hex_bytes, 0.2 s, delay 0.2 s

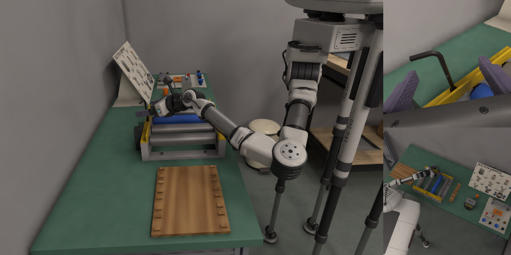R -181 416 945, -82 34 46, 47 -6 88, 90. Base. Camera 553, -1 47 88, 100 1 0

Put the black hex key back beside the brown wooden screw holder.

8078047FD8138028178C9800800800
